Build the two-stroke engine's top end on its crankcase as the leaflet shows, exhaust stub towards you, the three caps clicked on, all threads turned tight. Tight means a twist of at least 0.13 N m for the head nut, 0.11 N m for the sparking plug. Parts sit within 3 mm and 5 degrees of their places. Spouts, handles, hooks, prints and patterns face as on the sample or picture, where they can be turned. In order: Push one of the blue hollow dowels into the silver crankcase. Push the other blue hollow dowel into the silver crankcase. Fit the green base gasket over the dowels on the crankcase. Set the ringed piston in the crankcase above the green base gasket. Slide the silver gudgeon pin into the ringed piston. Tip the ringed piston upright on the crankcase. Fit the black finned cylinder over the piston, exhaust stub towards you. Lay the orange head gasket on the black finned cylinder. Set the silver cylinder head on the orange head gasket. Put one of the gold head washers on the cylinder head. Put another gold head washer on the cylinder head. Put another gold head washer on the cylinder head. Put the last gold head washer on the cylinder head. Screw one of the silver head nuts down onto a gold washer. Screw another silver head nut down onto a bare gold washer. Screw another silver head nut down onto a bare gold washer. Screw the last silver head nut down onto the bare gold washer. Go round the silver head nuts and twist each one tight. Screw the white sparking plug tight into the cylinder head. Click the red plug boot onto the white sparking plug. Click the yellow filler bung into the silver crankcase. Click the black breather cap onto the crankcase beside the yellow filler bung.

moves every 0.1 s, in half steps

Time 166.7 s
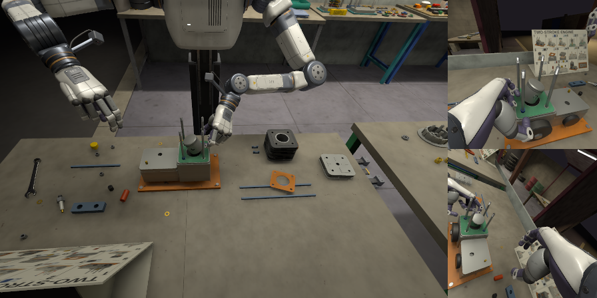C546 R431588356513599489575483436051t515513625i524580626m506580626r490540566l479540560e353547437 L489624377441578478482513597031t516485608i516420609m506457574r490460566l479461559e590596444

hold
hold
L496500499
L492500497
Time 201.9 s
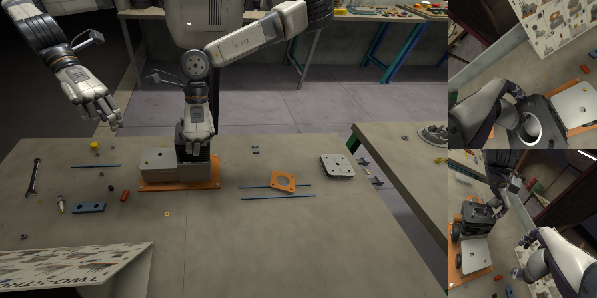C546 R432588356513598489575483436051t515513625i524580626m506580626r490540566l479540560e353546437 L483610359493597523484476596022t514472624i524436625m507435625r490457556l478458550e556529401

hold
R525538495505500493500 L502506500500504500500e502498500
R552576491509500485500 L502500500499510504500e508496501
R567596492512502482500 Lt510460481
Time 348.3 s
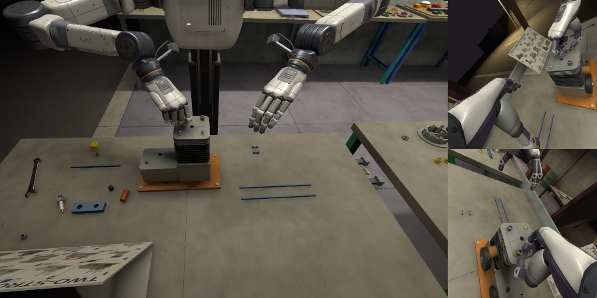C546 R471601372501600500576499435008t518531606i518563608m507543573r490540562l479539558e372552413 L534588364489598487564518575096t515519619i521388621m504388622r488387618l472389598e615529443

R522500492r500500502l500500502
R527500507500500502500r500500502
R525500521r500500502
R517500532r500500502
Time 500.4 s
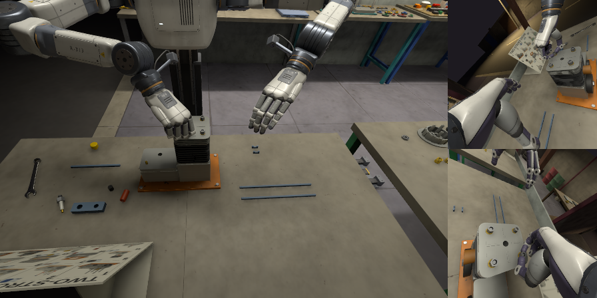C546 R474602359500600500582500442001t518534606i519557607m507544572r490541564l479539558e374548393 L534588364489598487564517575096t515519619i521388621m504388622r488387618l472389598e597533457

Rt502521487i504479485m500500497r500500497l500500497
Rt503521487m500500497
Rm500500497r499500497l500500498
Rm500500497l500501498
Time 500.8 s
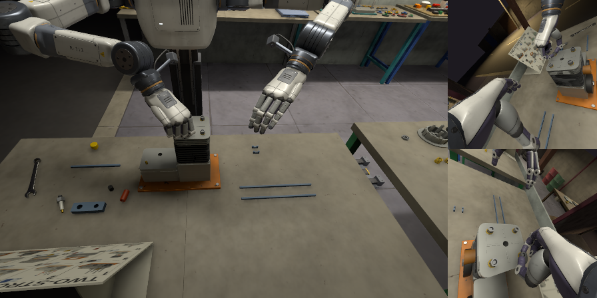C546 R474602359500600500582500443001t518535606i519557608m507544568r490540560l479539555e374548393 L534588364489598487564517575096t515519619i521388621m504388622r488387618l472389598e597533457

Rm500500497r500501497l500501498
R500502500500510500500
R500502500500524500500m500501497r500501498l500501498
R500502500500532500500
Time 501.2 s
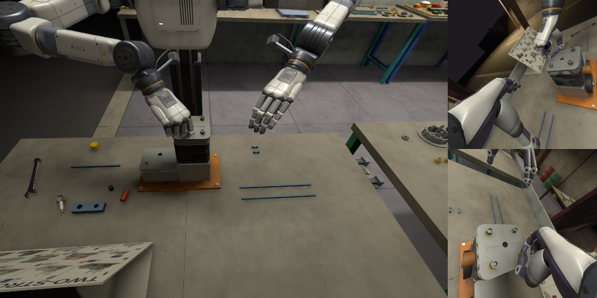C546 R474602359500600500579500439001t517535606i519557608m507544565r490541557l479540553e374548393 L534588364489598487564517575096t515519619i521388621m504388622r488387618l472389598e597533457

R500502500500532500500
R498502500500534500500r500501499l500501499e515498495
R498502500500534502500
R498502500500534502500
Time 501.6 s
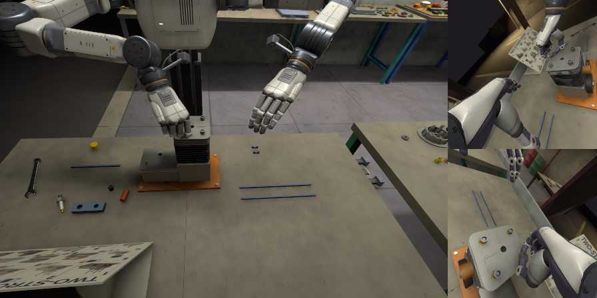C546 R474602359500600500561499420002t515534606i519558608m507545563r490542556l478542551e377549392 L534588364489598487564517575096t515519619i521388621m504388622r488387618l472389598e597533457

R498502500502534500500
R498502500502534500500
R498502500500534502500
R498502500500534502500
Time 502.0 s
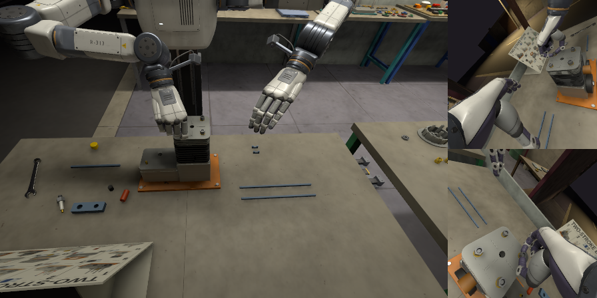C546 R474602360500600500539500408002t515534606i519558608m507545563r490542556l478542551e381550391 L534588364489598487564517575096t515519619i521388621m504388622r488387618l472389598e597533457

R500502500500532500500
R498502500500534500500e528498493
R500502500500534500500
R500502500500524502500
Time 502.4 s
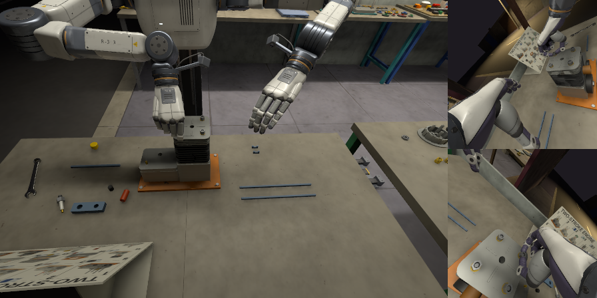C546 R474602360500600500516500401001t514535606i519557608m507545563r490542556l478542551e386550390 L534588364489598487564517575096t515519619i521388621m504388622r488387618l472389598e597533457

hold
Rt508521486r499501500
hold
Rt507519488i504481486
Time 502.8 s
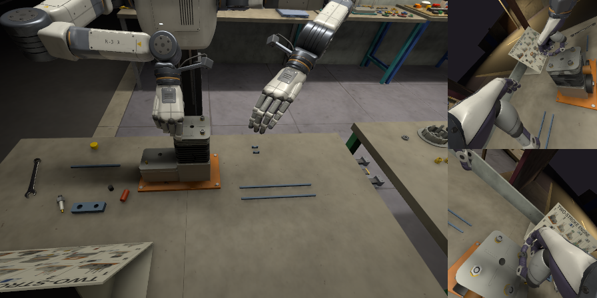C546 R474602360500600499512500401001t515535606i519557608m507545563r490543556l478542551e387550390 L534588364489598487564517575096t515519619i521388621m504388622r488387618l472389598e597533457

Rt503509496i502490495
Rt499500500i500501500r501499500
Rt499497500i499503500
Rt499495501i499505500
Rt501493501i499508500m500499504r500499502l500499501
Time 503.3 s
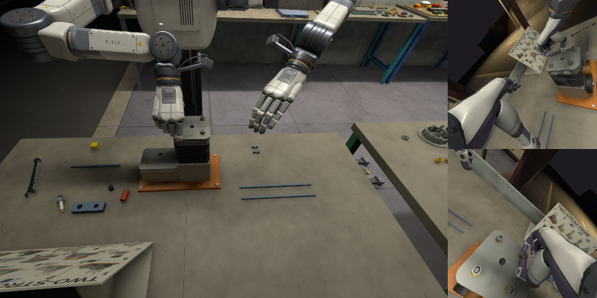C546 R474602360500600500512500401006t514532607i518560608m507545563r491542556l478542551e387550390 L534588364489598487564517575096t515519619i521388621m504388622r488387618l472389598e597533457

Rt503496500i499507500m500499506r500499506l501498505
Rt503499499m500500506r500499505l500498504
Rt502501499m500500506l501499506
Rm500500505r499500502
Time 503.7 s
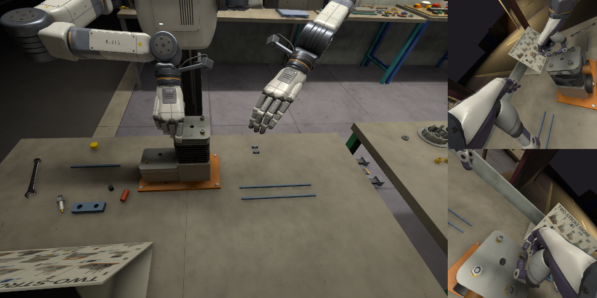C546 R474602360500600500512500401012t517528606i518566608m507544570r491541561l478540556e387550390 L534588364489598487564517575096t515519619i521388621m504388622r488387618l472389598e597533457

Ri499500499l501499504
Rm499500502r500500502l500500502
Ri500499500r500500502l500500501
R500498500i500498500m500500501r500500502
R500468500r500500502
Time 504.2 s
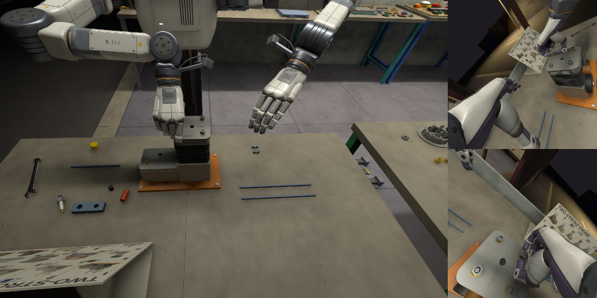C546 R474602360500600500512500401011t517529606i517566608m506544574r490541564l479539559e387550390 L534588364489598487564517575096t515519619i521388621m504388622r488387618l472389598e597533457

R500426502i500499500
R505422507500490500500
R514448515502474500500
R519478520502466500500e486484501
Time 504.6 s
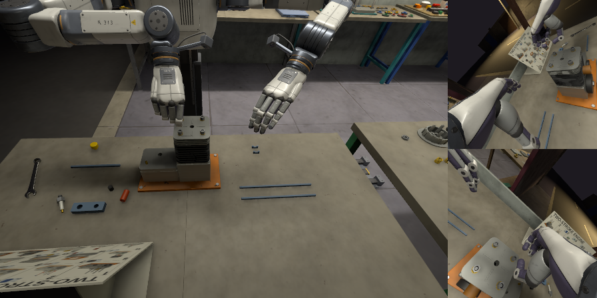C546 R475589361500600500521500402011t517529606i517565608m506544574r490541566l479539559e386544389 L534588364489598487564517575096t515519619i521388621m504388622r488387618l472389598e597533457

R519494520500464500500e489494502
R519502520500464500500e489500502
R518504522500462500500e491502502
R518502522500462498500e487502504
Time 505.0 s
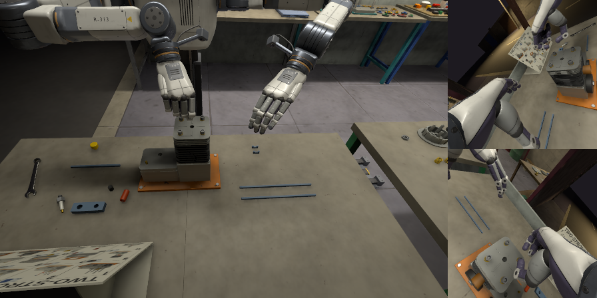C546 R479588366499600500546500411011t517529606i517565608m506544574r490541566l479539559e384543390 L534588364489598487564517575096t515519619i521388621m504388622r488387618l472389598e597533457

R519500520500462498500
R519502520500464500500
R519502520500464500500
R519502520500464500500
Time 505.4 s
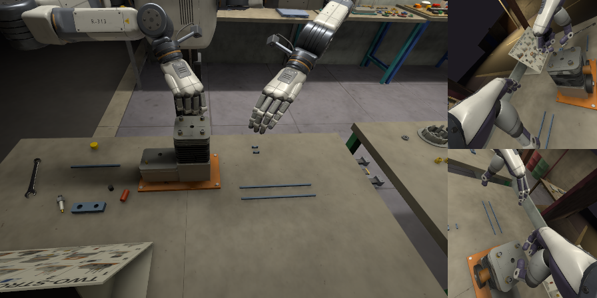C546 R483588370499600500566500425011t517529606i517565608m506544574r490541566l479539559e383544390 L534588364489598487564517575096t515519619i521388621m504388622r488387618l472389598e597533457

R519502520502464500500
R517502519502464500500
R517504517500464498500
R514506515500462498500
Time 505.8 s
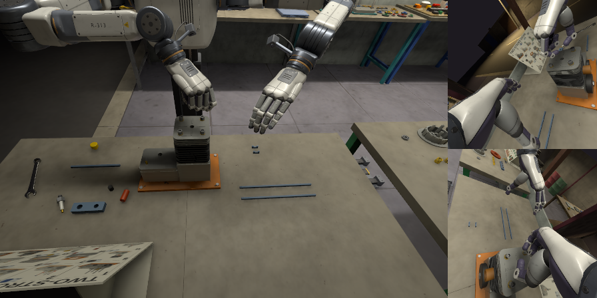C546 R487589374500600500585500448011t517529606i517565608m506544574r490541566l479539559e383545390 L534588364489598487564517575096t515519619i521388621m504388622r488387618l472389598e597533457

R512508512500462500500
R508510510500464500500
R507512507500464500500e500506500
R504514503500464500500e500506500
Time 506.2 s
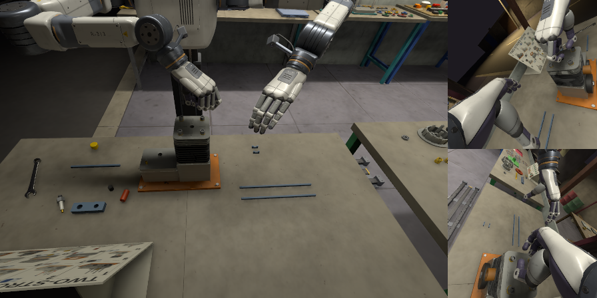C546 R489591376500600500596500473011t517529606i517565608m506544574r490541566l479539559e384547390 L534588364489598487564517575096t515519619i521388621m504388622r488387618l472389598e597533457

R502516502500462500500
R502518502500462500500
R502518500500464498500
R500522500502464500500
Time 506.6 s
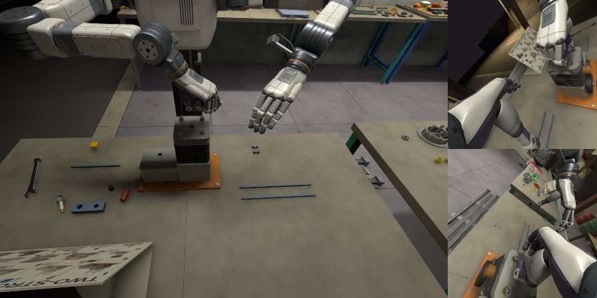C546 R490595377500600500600500500011t517529606i517565608m506544574r490541566l479539559e385550390 L534588364489598487564517575096t515519619i521388621m504388622r488387618l472389598e597533457

R498524500500464500500
R500528500500472500500
R500534500500486500500
R500526500
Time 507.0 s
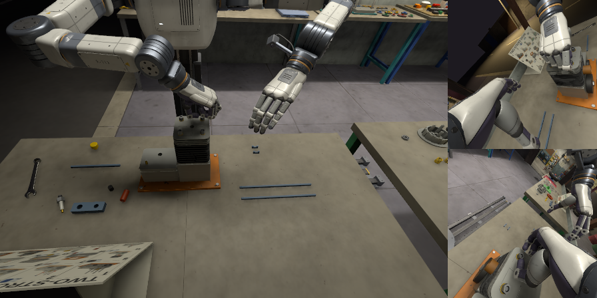C546 R490601377500600500598500519011t517529606i517565608m506544574r490541566l479539559e388555391 L534588364489598487564517575096t515519619i521388621m504388622r488387618l472389598e597533457

hold
R500502500
hold
Rt500502500i500498500
Rt501505500i501495500
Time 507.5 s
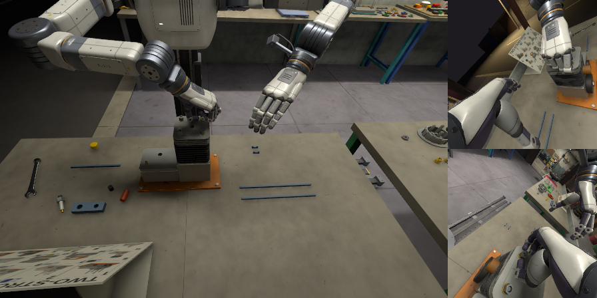C546 R490602377500600500598500519010t517529606i518565608m506544574r490541566l479539559e388556391 L534588364489598487564517575096t515519619i521388621m504388622r488387618l472389598e597533457

hold
Rt500503500i500495500
Rt500497500i500495500
Ri501495500
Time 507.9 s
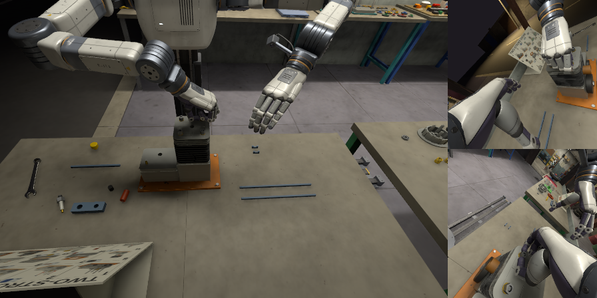C546 R489602377500600500598500519004t517532606i518558608m506544574r490541566l479539559e388556391 L534588364489598487564517575096t515519619i521388621m504388622r488387618l472389598e597533457

Ri500497500
Rt501506498i501495497m500500499r500500499l500500499
Rt501516493i502488491m500500497r500500497l500500497
Rt502522488i504482486l501500497
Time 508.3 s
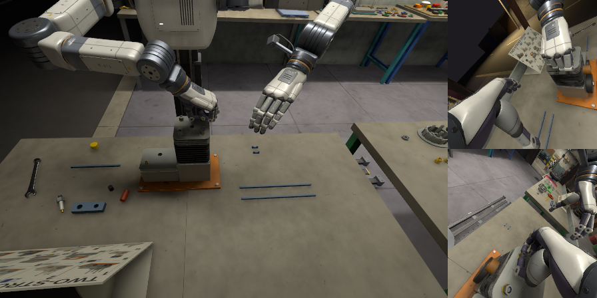C546 R490602377500600500598500519003t518532606i519557608m507544574r490541565l478539559e388556391 L534588364489598487564517575096t515519619i521388621m504388622r488387618l472389598e598533457

Ri503481485m500500497r500500497
Rt502521487i501479484m500500497r500500497l501501498
Rm500500497l501501498
Rt504521487i504478484m500500497r500500497l500500498
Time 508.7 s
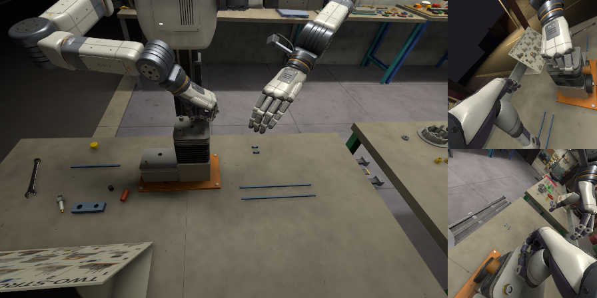C546 R490602377500600500598500519001t517534606i519557608m507544569r490541561l479540555e388556391 L534588364489598487564517575096t515519619i521388621m504388622r488387618l472389598e597533457

Rm500500497l500500498
Rm500500497r500501497l500500498
R500502498500508500500
R500502498500522500500m500500497l500501498e488486500
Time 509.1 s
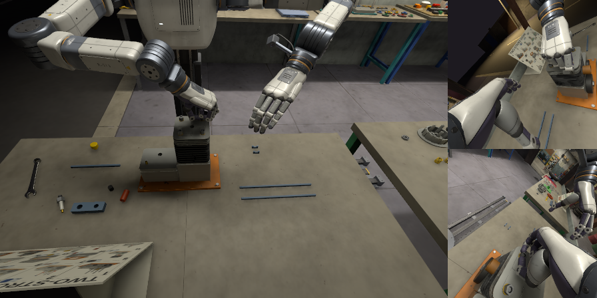C546 R490602377500600500598500518001t517534606i519557609m507544566r490541558l479540553e387556391 L534588364489598487564517575096t515519619i521388621m504388622r488387618l472389598e597533457

R498502498500530502500m500501498r499501498
R498502498500532502500
R501502496500534500500
R500502498500534500500
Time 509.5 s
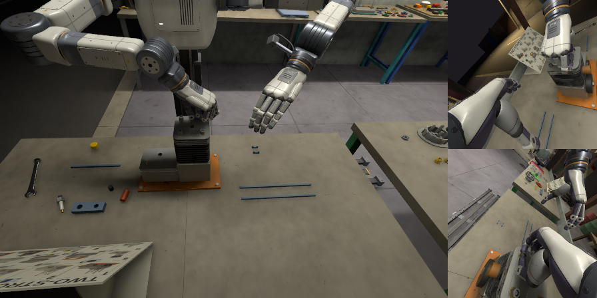C546 R489602377500600500600500494001t515534606i519557609m507545563r490542556l478541551e385553391 L534588364489598487564517575096t515519619i521388621m504388622r488387618l472389598e597533457

R501502496500534500500
R501502496500534502500t507521486m500500499r500501500l500501500
R499502496500534502500
R499502496500534500500
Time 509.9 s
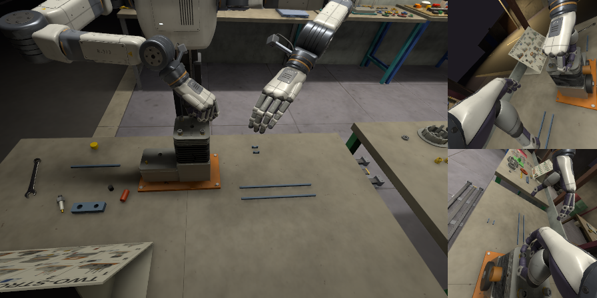C546 R489602377500600500596500471001t514534606i519557609m507545563r490543556l478542551e384552391 L534588364489598487564517575096t515519619i521388621m504388622r488387618l472389598e597533457

R499502496500534500500
R499502496500534502500
R499502494500534502500t510521485
R499502494500534502500e509500498
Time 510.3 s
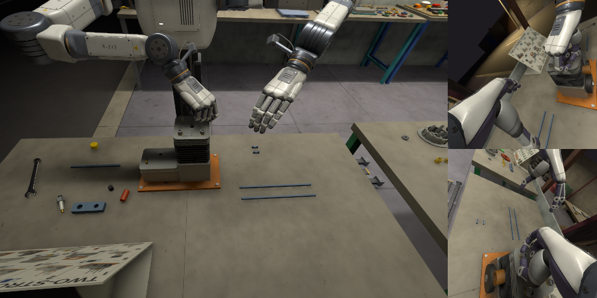C546 R489602377500600500586500449001t512534607i520557609m507545562r490543556l478542551e385553391 L534588364489598487564517575096t515519619i521388621m504388622r488387618l472389598e598533457

R497502493500526502500
hold
hold
hold
Rt506515491i502485490
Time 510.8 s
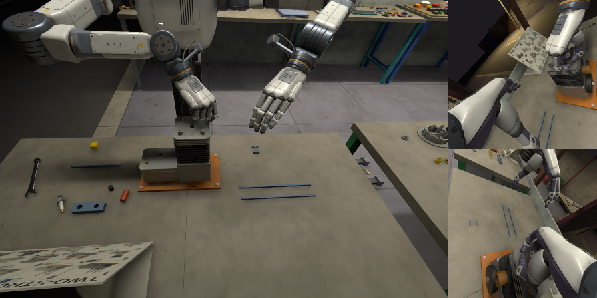C546 R490602377500600500580500440002t514534607i519557609m507545562r490543556l478542551e386553390 L534588364489598487564518575096t515519619i521388621m504388622r488387618l472389598e597533457

Rt501504498i500496498
Rt500498500i500501500
Rt500496500i500504500
Rt500494501i500509500m500500501r500500501l500500501
Rt501493501i499509499m500499506r500499502l501498503
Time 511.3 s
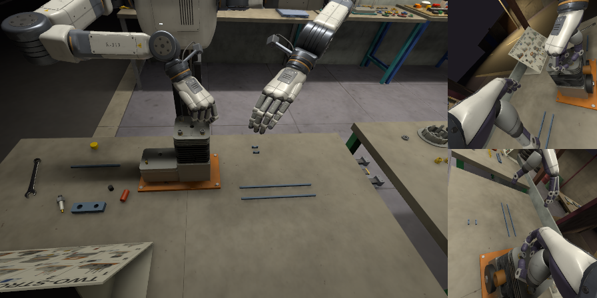C546 R489602376500600500580500440010t515529607i519563608m507545563r490543557l478542552e386553391 L534588364489598487564517575096t515519619i521388621m504388622r488387618l472389598e597533457

R502500500t502498499i498507499m500500507r500498506l501497504
Rt503501499m500500506r500499504l500499504
Ri499499500m500500506l500500503
Rt501502500i500497500r500500502l500500503
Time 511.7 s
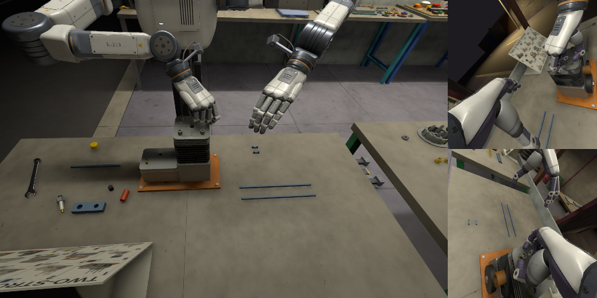C546 R489602376500600500580500440012t517528607i517566608m507544572r490541561l478540557e386553390 L534588364489598487564517575096t515519619i521388621m504388622r488387618l472389598e597533457

hold
Rm500500501r500500502
Rr500500502l501500501
R500488500500498500500r500500502
R500452500500492500500l501500501
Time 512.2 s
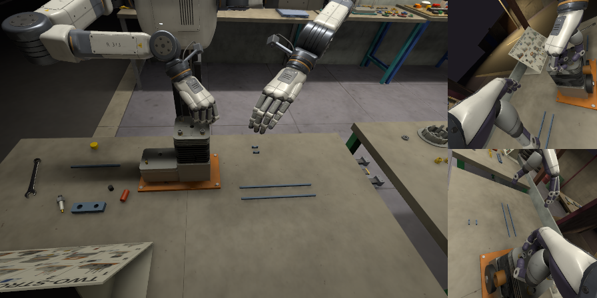C546 R489601376500600500580500440009t518530607i518565608m507544574r490541564l479540559e386552390 L534588364489598487564517575096t515519619i521388621m504388622r488387618l472389598e597533457

R498418500500484500500r500499501
R498408502500474500500r500499501
R494424501500468500500e486452499
R482460499500466500500e473478505
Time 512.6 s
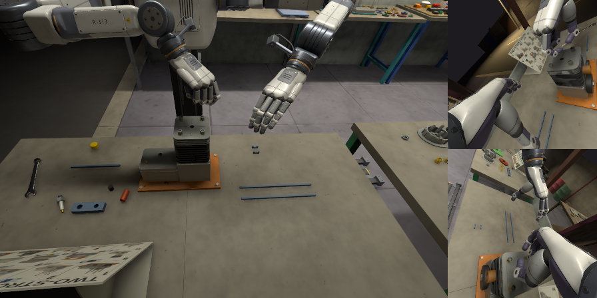C546 R489584377500600499589500455009t518530607i518565608m507544574r490540566l479540559e384543390 L534588364489598487564517575096t515519619i521388621m504388622r488387618l472389598e597533457

R466500496502466500500e466506510
R452538493502466500500e454530516
R444564494502466498500e449544521
R446572496500468498500e451544523
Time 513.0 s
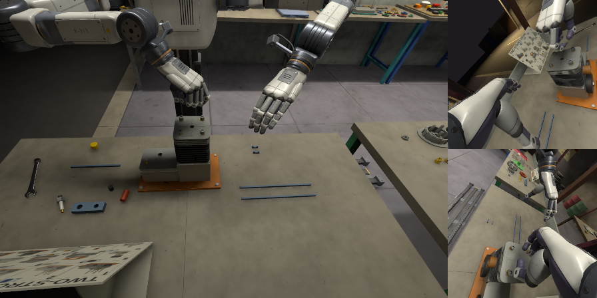C546 R480590375500600500598500478009t518530607i518565608m507544574r490540566l479540559e375547393 L534588364489598487564517575096t515519619i521388621m504388622r488387618l472389598e597533457

R456566498500474500500
R476552500
R492536499500494500500
R500518500
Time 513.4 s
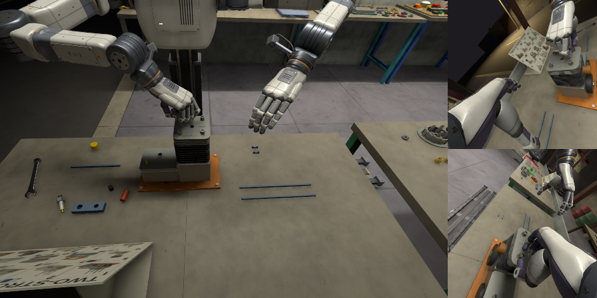C546 R474601375500600500599500490009t518530607i518565608m507544574r490540566l479540559e370554396 L534588364489598487564517575096t515519619i521388621m504388622r488387618l472389598e597533457

R500506500
hold
hold
Rt500505500i500495500
hold
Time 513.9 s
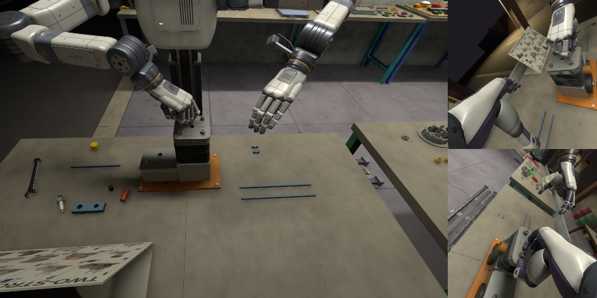C546 R474602375500600500600500491008t518531607i518563608m507544574r490540566l479540559e370554396 L534588364489598487564517575096t515519619i521388621m504388622r488387618l472389598e597533457

Ri501495500
Rt500498500i501495500
Rt500497499i501495500
Rt500499499i500499499
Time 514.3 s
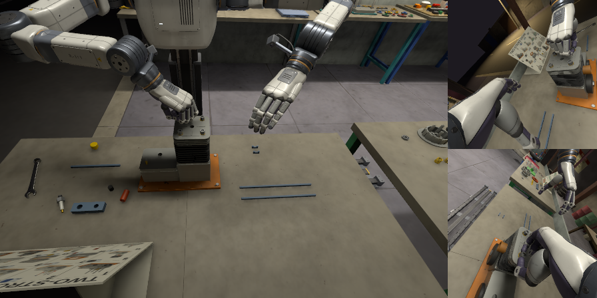C546 R474602375500600500600500491004t518532607i519558608m507544574r490540566l479540559e370554396 L534588364489598487564517575096t515519619i521388621m504388622r488387618l472389598e597533457

Rt501509496i501492495m500500499r500500499l500500499
Rt502518491i503485490m500500497r500500497l500500497
Rt502521488i504481487
Rm500500497r500500497l501500497
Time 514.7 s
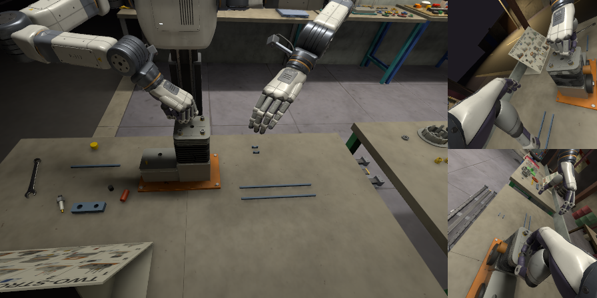C546 R474602375500600500600500491001t518534606i519557608m507544571r490540563l479540557e370554396 L534588364489598487564517575096t515519619i521388621m504388622r488387618l472389598e597533457

Rt503522486i505479485m500500497r500500497
Rm500500497l501501498
Rm500500497r500500497l500500498
R500502500500504500500m500500497l500500498
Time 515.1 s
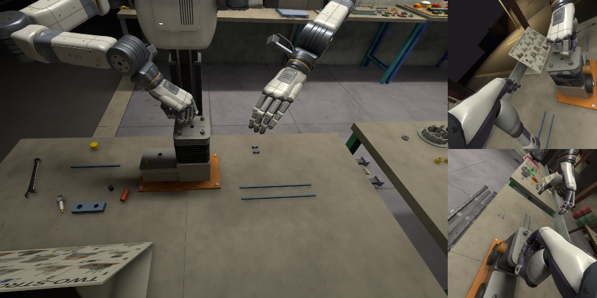C546 R474602375500600500600500491001t518535606i518557608m507544568r490540561l479540555e370554396 L534588364489598487564517575096t515519619i521388621m504388622r488387618l472389598e597533457

R500502500500516500500t503521486m500500497r500501497l500500498
R500502500500528500500
R498502500500534502500m500501498l500501498
R498502498500534502500
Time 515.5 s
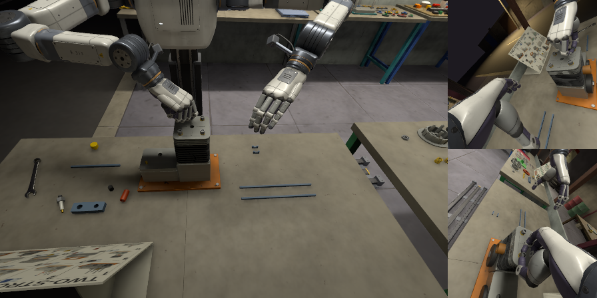C546 R474602375500600500597500478001t516535606i518557608m507544565r490541557l479540552e369554396 L534588364489598487564517575096t515519619i521388621m504388622r488387618l472389598e597533457

R498502498500534500500m500501498r500501499l500501499
R498502498500534500500
R498502498500534500500e502500498
R496502497500534500500r499501499
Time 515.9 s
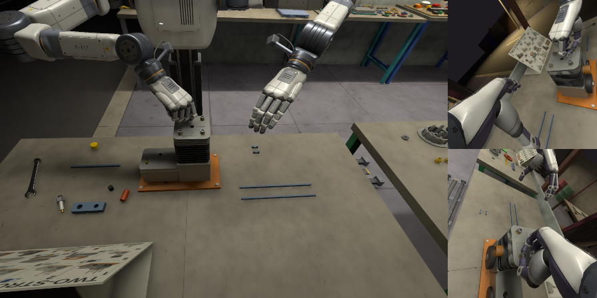C546 R474602376501600500588499452002t513534607i519558608m507545562r490542556l478541551e369554396 L534588364489598487564517575096t515519619i521388621m504388622r488387618l472389598e597533457

R497502495500534502500
R497502495500534502500
R495502495500534500500
R495502495500534500500t511522485r500501500
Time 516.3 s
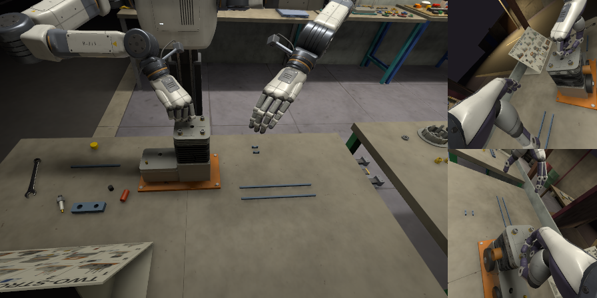C546 R474602376501600500575499433002t511535607i519558608m507545562r490542556l478541551e371556396 L534588364489598487564518575096t515519619i521388621m504388622r488387618l472389598e598533457

R495502495500536502500
R495502495500532502500
hold
R493502495502508502500
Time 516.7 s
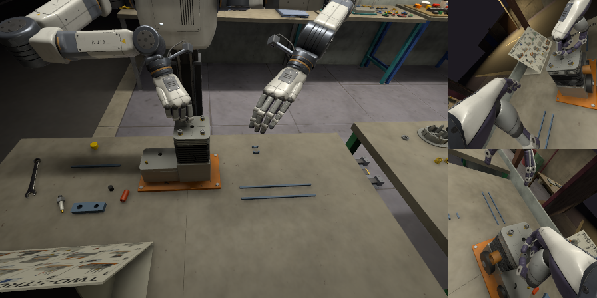C546 R474602376501600499560499420002t514534607i519557608m507545562r490543556l478541551e375557395 L534588364489598487564518575096t515519619i521388621m504388622r488387618l472389598e597533457

hold
hold
Rt506516491i503485491
Rt501504498i500496498
Rt500498500i500501500
